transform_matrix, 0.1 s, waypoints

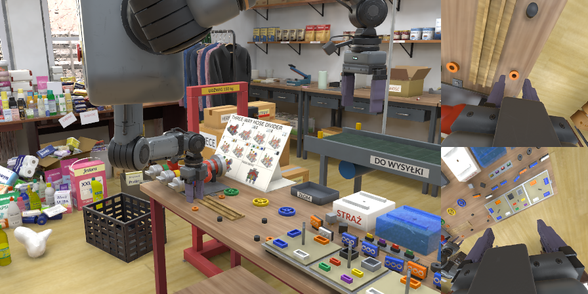R 529 -78 453, 0 0 -100, 0 -100 0, 94. L 262 474 50, 0 0 -100, -89 -45 0, 39. Base. Camera -109 -877 606, 32 91 -25, 94 -34 -2
right matrix: 1.000 0.000 -0.001 0.529 0.000 -1.000 0.000 -0.078 -0.001 0.000 -1.000 0.453; gripper: 0.094
left matrix: 0.451 -0.892 -0.003 0.262 -0.892 -0.451 -0.003 0.474 0.001 0.004 -1.000 0.050; gripper: 0.039
base: 0.000 0.000 0.000

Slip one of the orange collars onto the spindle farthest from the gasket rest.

left matrix: 0.454 -0.891 -0.005 0.263 -0.891 -0.454 -0.001 0.475 -0.001 0.005 -1.000 0.046
